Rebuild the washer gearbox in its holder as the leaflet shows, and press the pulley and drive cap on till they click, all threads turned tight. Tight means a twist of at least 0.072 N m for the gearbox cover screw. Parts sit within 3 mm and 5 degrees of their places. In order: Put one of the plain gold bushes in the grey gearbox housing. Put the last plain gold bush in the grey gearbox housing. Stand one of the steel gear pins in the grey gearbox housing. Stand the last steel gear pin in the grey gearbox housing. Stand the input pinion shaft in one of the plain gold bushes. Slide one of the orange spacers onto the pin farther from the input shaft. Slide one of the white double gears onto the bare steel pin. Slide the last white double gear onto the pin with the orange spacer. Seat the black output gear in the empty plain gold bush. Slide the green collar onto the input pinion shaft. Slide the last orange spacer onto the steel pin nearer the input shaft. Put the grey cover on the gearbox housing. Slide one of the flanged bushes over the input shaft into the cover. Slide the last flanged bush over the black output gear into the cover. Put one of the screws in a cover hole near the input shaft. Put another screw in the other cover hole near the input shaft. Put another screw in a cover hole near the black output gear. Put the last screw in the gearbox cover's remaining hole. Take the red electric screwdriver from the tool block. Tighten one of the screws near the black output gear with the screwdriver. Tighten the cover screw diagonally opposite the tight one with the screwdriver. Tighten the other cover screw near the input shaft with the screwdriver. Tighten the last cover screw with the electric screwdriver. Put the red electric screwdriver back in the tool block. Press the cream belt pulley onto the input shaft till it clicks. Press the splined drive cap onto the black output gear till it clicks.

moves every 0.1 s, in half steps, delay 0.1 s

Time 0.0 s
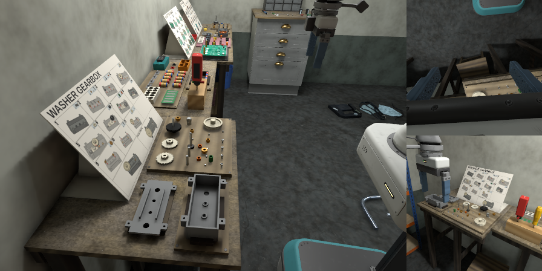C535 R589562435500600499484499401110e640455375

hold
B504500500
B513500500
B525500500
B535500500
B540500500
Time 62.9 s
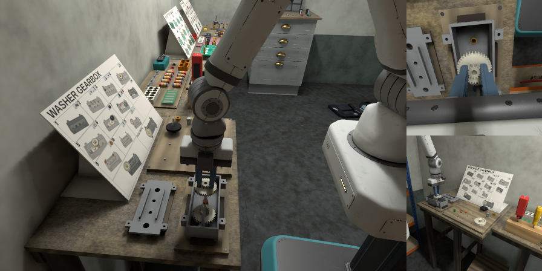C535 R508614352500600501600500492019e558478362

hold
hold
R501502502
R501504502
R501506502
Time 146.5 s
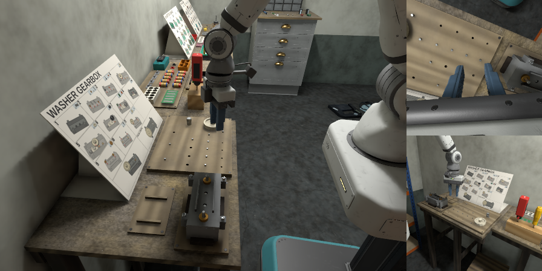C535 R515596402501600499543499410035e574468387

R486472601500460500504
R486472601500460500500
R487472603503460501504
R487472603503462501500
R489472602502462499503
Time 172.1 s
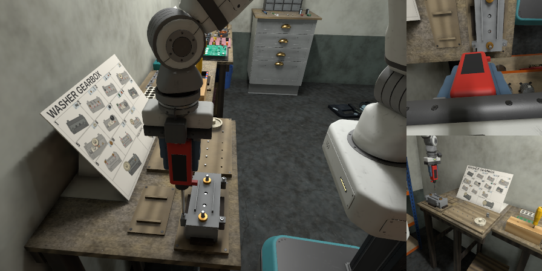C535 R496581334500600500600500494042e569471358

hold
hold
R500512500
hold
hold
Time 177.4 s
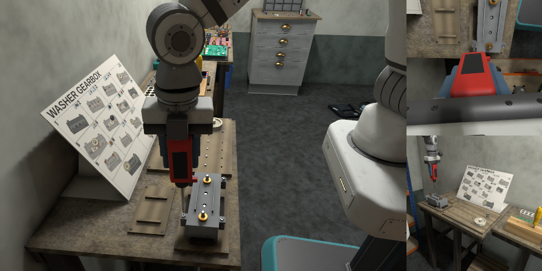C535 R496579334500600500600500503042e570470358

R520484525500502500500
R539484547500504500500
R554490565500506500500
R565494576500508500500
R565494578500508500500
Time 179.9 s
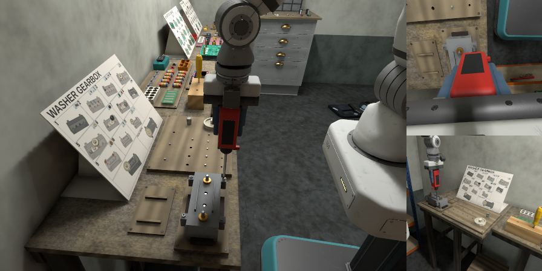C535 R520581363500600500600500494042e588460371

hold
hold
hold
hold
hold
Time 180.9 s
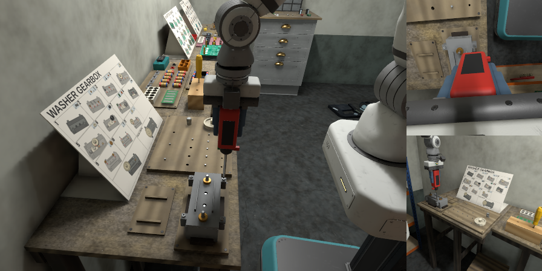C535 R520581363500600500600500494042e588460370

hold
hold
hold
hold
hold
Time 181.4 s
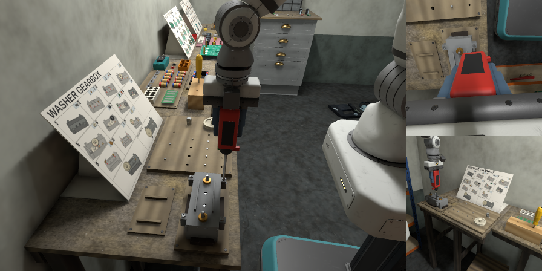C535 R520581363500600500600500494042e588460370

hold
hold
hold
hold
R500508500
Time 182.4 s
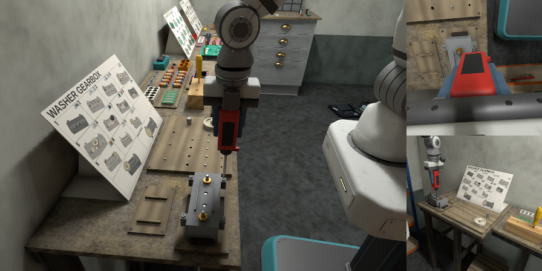C535 R520582363500600500600500494042e588461370

hold
R500508500
hold
hold
hold
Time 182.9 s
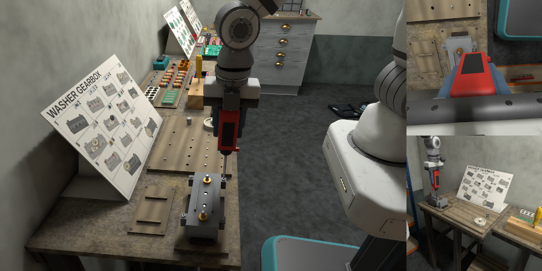C535 R520582363500600500600500494042e588461370

hold
hold
hold
hold
hold
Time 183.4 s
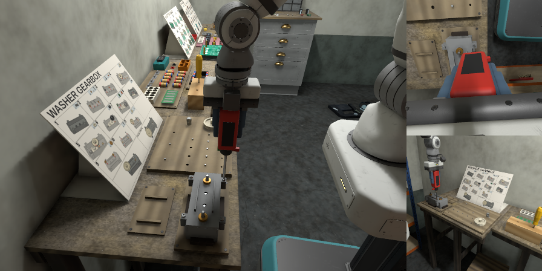C535 R520582363500600500600500496042e588461370

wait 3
R501510502
hold
hold
R500506500
R500502500500502500500
R500500500500494500500
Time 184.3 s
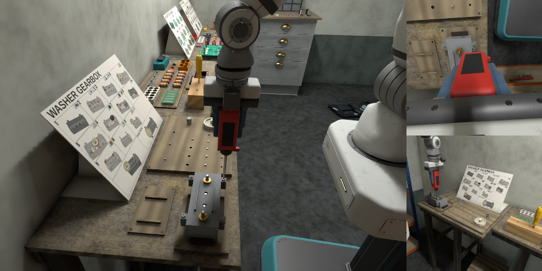C535 R520582363500600500600500496042e588461370

R500500500500484500500
R500494500500486500500
R500488500
R500484500
R502484499
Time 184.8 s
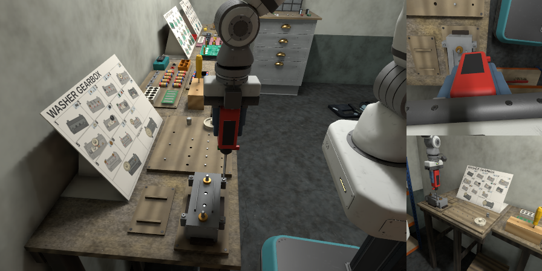C535 R520580363500600500600500503042e589460371

hold
hold
hold
R498490518
R495482538
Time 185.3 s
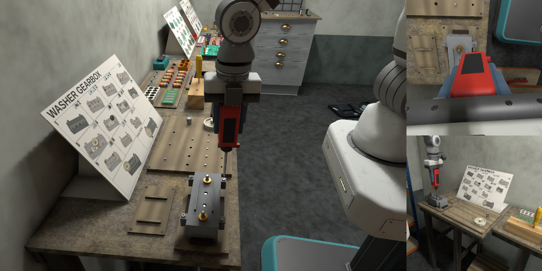C535 R520579364501600500600499503042e590460371

R490484570
R484492594500502500500
R483496609
R484498613502502499500
R484496613503502501500
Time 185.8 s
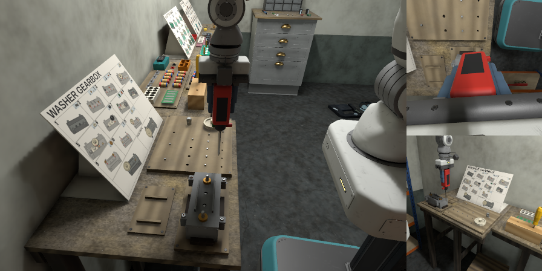C535 R516577391501600499600499502042e588461378

R484496611503502501500
R482496611502504499500
R482498613
R482498613
R484496611501502502500
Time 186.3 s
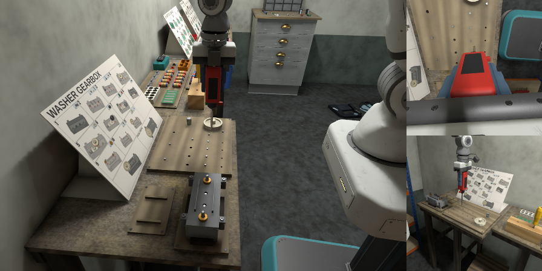C535 R511576417501600499600499500042e581464389

R484496611
R482496613502502499500
R482496613502502499500
R482496611
R484496611501504502500
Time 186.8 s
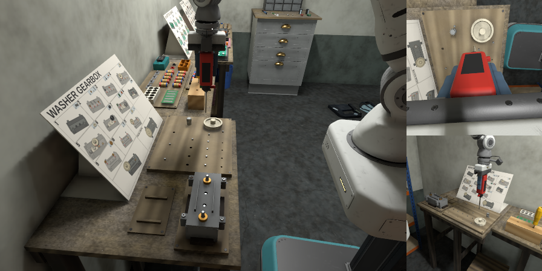C535 R506576449500600499600500498042e575471403

R484498611
R484498611
R484496611502502499500
R484496611
R482496611500502500500
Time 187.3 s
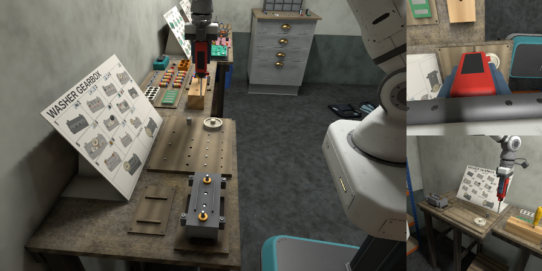C535 R501575478501600499600499496042e568483419

R483496609500502500500
R485498604503502501500
R490506576503502501500
R494510547
R497508520
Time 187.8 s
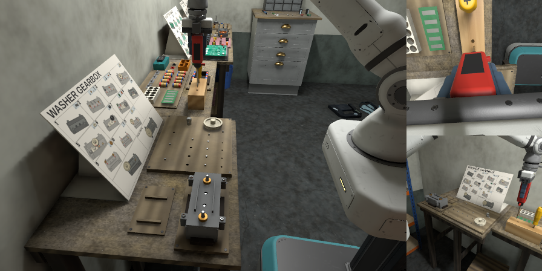C535 R498576497500600499600500494042e562499433

hold
R500498500
hold
hold
R499502498
R501508497
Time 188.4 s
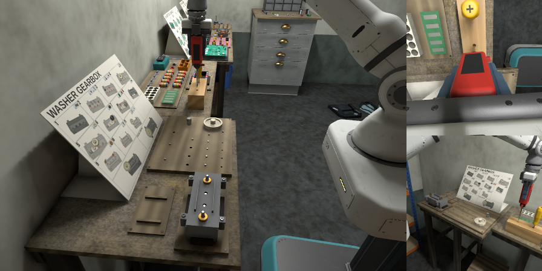C535 R498577498500600500600500494042e562500434

R501516497
R501522497
R499534498
R500544500
R500554500
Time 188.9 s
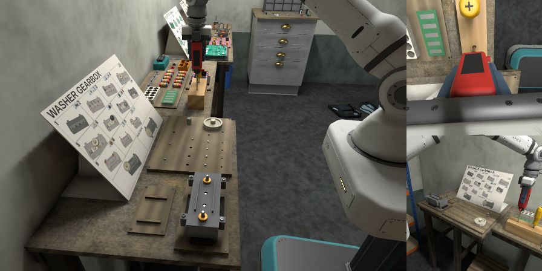C535 R498587498500600500600500494042e561502435

R500556500
R502546499
R502528499
R502510499
R500502500
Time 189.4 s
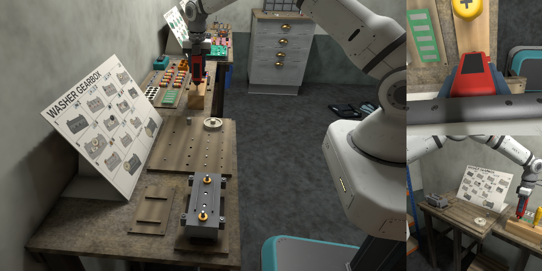C535 R498596498500600500600500494042e560506436

hold
hold
R500500500500500500520
hold
hold
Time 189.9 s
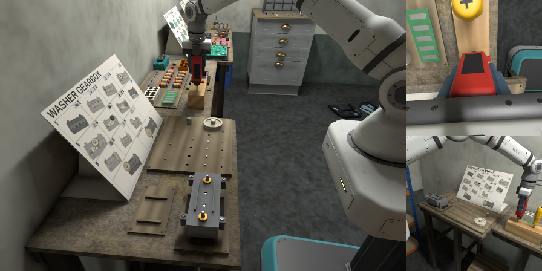C535 R498596498501600499600499494050e559506437

hold
hold
hold
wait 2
R502480499
R502456499
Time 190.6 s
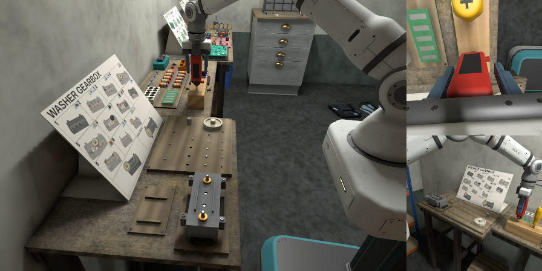C535 R498595498501600499600499494062e560506436

R500426500
R500406500
R500394500
R502398495500502500496
R509428473500512500500
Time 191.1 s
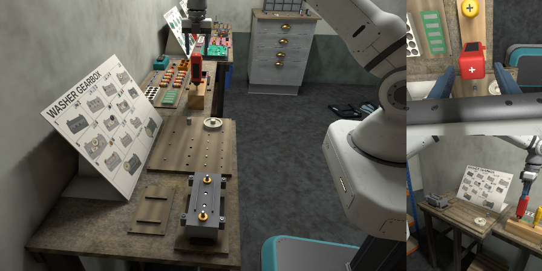C535 R498569497500600500600500493059e563499433

R515468449500524500490
R522516432500530500500
R524552427500532500495
R525572424498534501500
R525574424498534501495
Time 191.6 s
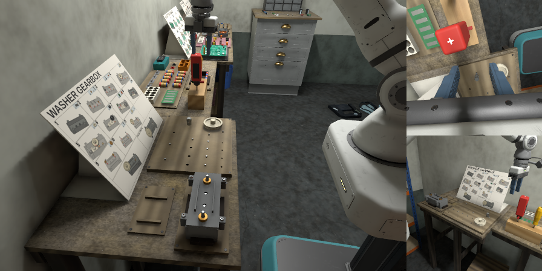C535 R504578479500600500594500465043e568485423

R525572424500534500500
R523572425500534500494
R523572423499534498500
R525572424499534498495
R525572424500534500500
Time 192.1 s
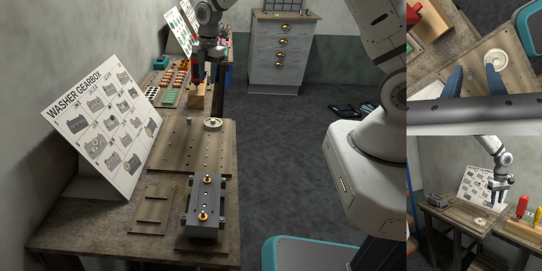C535 R511598460501600500578499438031e568481416

R525574429498532501500
R520582439498526501500
R516586456500520500500
R507572474500512500500
R503550490500504500497
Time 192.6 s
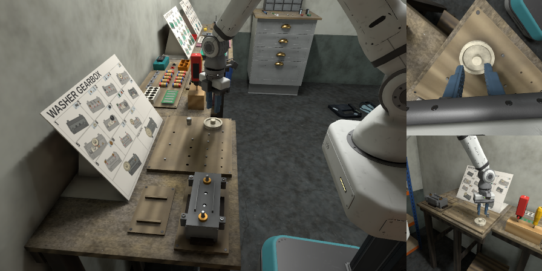C535 R515616448501600500566499424031e562485415

R502526499
hold
hold
R500498500
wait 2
R500510500
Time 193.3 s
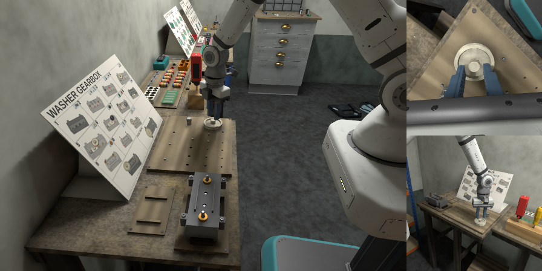C535 R515620448500600500566500424028e560487416

R500522500
R500528500
R500526500
R500516500
R500508500
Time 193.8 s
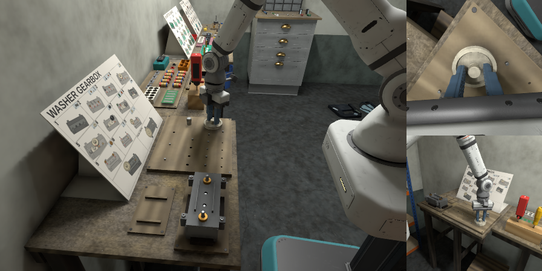C535 R515626448500600500566500425028e558491418

hold
hold
R500500500500500500481
hold
hold
hold
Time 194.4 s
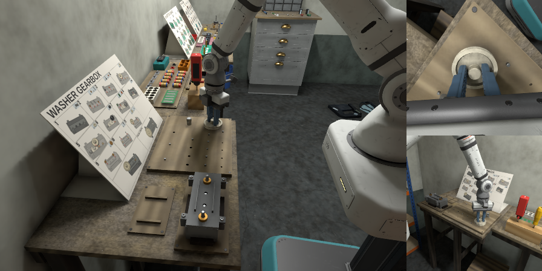C535 R515626448500600500566500425019e558491418

hold
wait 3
R501478497
R501458491500502500500
R499444462500508500500
R494446432500514500500
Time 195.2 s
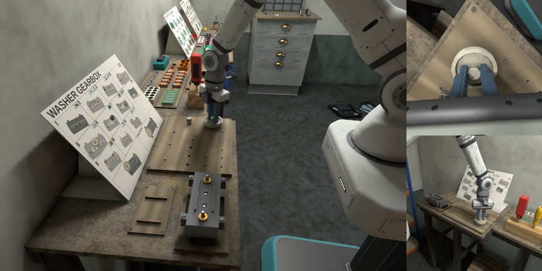C535 R515619445500600500564500423019e561486414

R492460405500518500500
R493476394498520501500
R491484390498522501500
R491486390498522501500
R492486388499522498500
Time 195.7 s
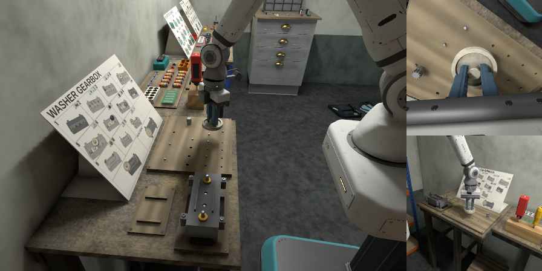C535 R513612421500600500550500413019e562477398

R493484389499522498500
R491484390498522501500
R491486390498522501500
R490486388498522501500
R490484388498522501500
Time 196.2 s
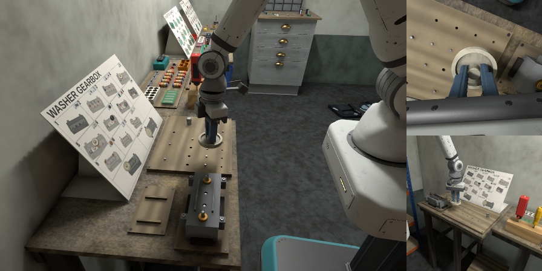C535 R511609392501600500532500405019e563473382

R491484390498522501500
R491486390500522500500
R490486388500522500500
R490484388497522499500
R491484390497522499500
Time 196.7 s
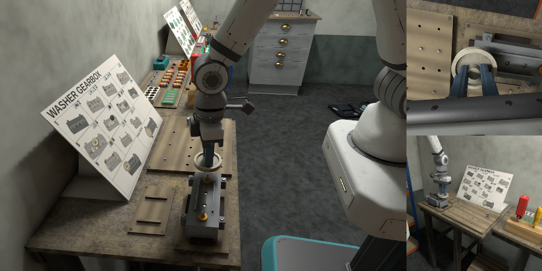C535 R509604360501600501510501400019e565472367

R489486391498520501500
R489492391498520501500
R492498398498520501500
R496516431498514501500
R498530467500506500500
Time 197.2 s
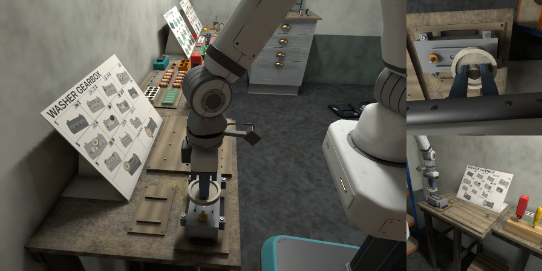C535 R507603335500600501493501400019e564475354

R497524491
hold
R500500500498500501500
hold
hold
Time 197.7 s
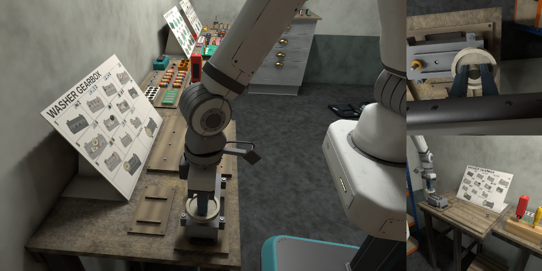C535 R507607333500600500492500400019e562476353

R501502502
R503504501
R503508501
R500512500
R500516500
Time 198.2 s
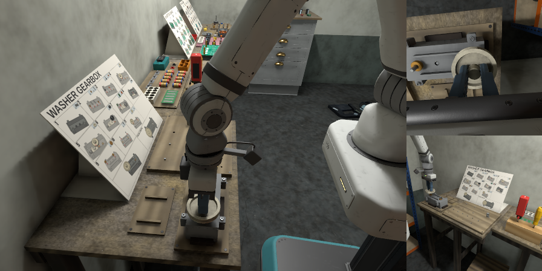C535 R507608333500600500492500400019e561477353

R500518500
R502512499
R500504500
R500500500
hold
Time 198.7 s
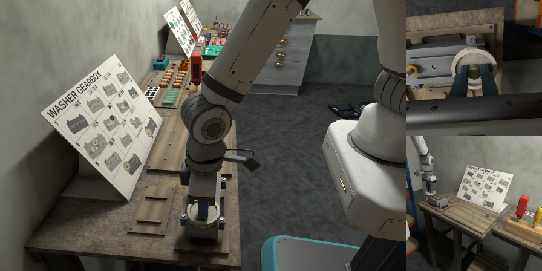C535 R507611333500600500492500400019e559479352

hold
R500508500
R500518500
R500526500
R500534500
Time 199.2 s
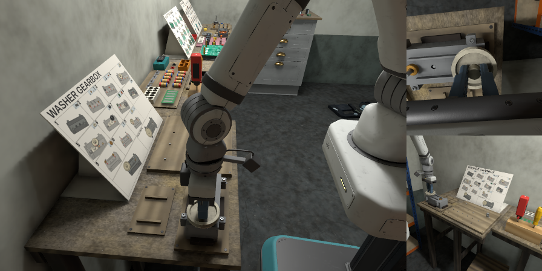C535 R507612333500600500492500400019e558479352

R503534501
hold
hold
R503524501
R503516501
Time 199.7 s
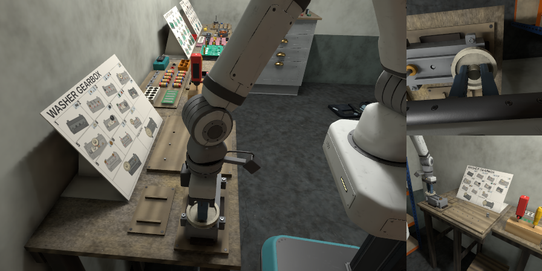C535 R507612333499600500492500400019e558479352

R503508501
R503502501
R503500501
hold
hold
R503500501501500497510
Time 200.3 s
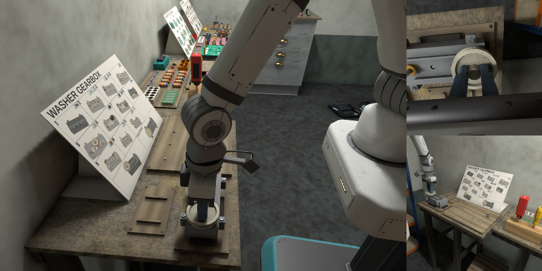C535 R507612333500600500492500400019e559479352

R503500501501500497509
hold
hold
hold
hold
hold
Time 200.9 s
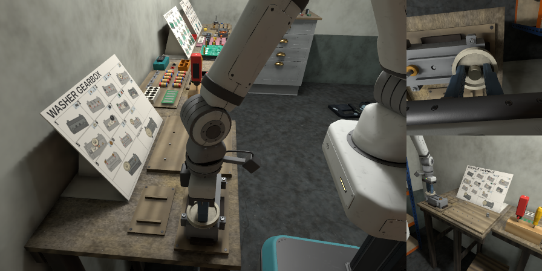C535 R507612333501600500492500400028e559479352

hold
R500480500
R500460504
R497444527
R494446553
R490468583
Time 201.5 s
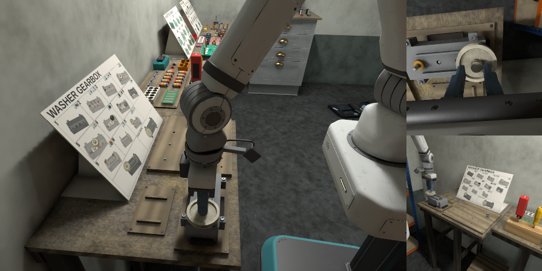C535 R506602338501600500492500400028e564474357

R488494599
R488510605
R488512605
R489512607
R487512607
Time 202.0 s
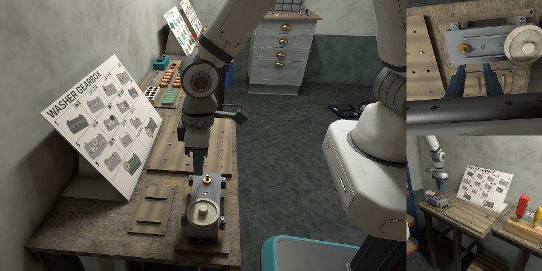C535 R503603362501600499492500400028e562474370

R487512607
R488510605
R488510605
R488510605
R487510607
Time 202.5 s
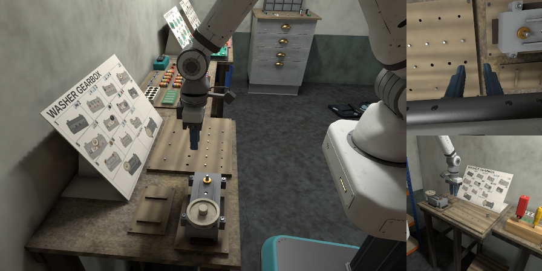C535 R500606390501600499492499400028e558477384

R487510607
R488510605
R488510605
R488510605
R489512607501502502503
